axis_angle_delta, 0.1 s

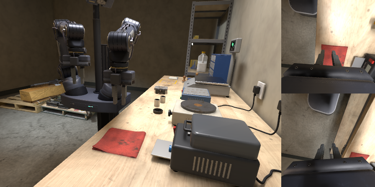R 413 169 164, 3 3 -100, -35 94 1, 26. L 491 419 121, 0 0 -100, -5 100 0, 24. Camera 1036 672 321, -92 -28 -27, -30 95 3

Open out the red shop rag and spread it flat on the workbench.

right position: 0.6 3.3 -2.0; rotation: 0.51 -0.63 0.59 8.5; gripper: 2.5
left position: 1.8 -0.5 -2.3; rotation: -0.06 0.06 1.00 1.0
